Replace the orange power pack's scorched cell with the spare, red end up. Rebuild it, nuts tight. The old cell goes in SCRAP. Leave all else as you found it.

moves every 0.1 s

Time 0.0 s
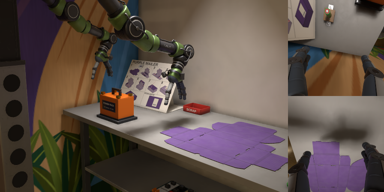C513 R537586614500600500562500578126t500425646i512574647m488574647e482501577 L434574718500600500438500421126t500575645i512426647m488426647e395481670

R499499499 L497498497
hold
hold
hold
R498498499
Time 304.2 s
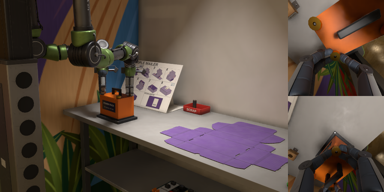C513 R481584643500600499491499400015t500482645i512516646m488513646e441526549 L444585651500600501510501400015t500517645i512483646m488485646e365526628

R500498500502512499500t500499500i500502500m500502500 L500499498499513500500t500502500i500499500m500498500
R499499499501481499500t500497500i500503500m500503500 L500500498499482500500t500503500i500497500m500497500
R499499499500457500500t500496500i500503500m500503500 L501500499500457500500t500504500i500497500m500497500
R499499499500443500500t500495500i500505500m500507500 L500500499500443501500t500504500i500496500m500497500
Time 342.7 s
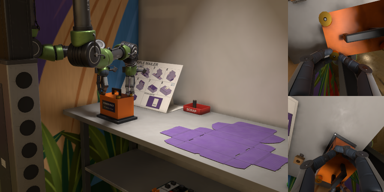C513 R482583644501600500488500401006t500491640i512506642m488523647e441526549 L444585651500600501546501411012t500513643i512483646m488485646e360526625

R495503499499438501500t500487504i500517503m500503499
R495503499500435501500t500483506i500520505m500501500
R496502498501433501500t500488505i500511505m500494499
R498499499501433501500t500495502i500505502m500494500
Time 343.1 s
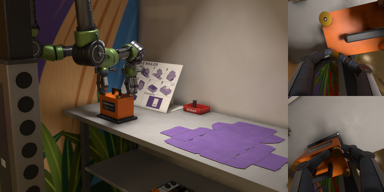C513 R481584643501600499552499415030t500475645i512522646m488523647e444526555 L444585651500600501546500411012t500513643i512483646m488485646e360526625

R498498500501437501500i500501500m500494499 L500499500500501500500
R499498500500453502500t500501500i500499500m500499500 Lt500476487i500523489m500522490
R499499500500475501500t500508497i500493498m500495498
R499499500500507501500t500504500i500497500m500497500
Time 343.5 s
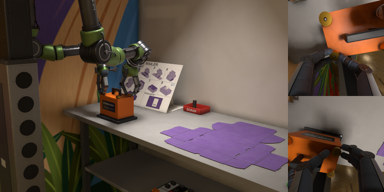C513 R481584643501600500590500456026t500477645i512520646m488518646e450524563 L444585651500600501546501411012t500514643i512483646m488485646e360526625

R499500499500535500500t500504500i500496500
R499500499500553500500t500502501i500498501m500502501
R500499500501561500500t500504500m500501500
R500499500501564500500t500506498i500495498m500493498
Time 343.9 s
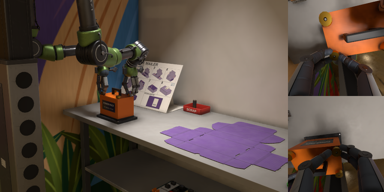C513 R481584643501600499562499421019t500481645i512517647m488518647e446526557 L444585651500600501546501411012t500514643i512483646m488485646e360526625

R500499500501565500500t500513495i500490496m500487496
R500499500501566500500t500517493i500487495m500484495
R500499500502563500500t500512495i500491497m500489496
R499498501502546499500t500503499i500499500m500496499
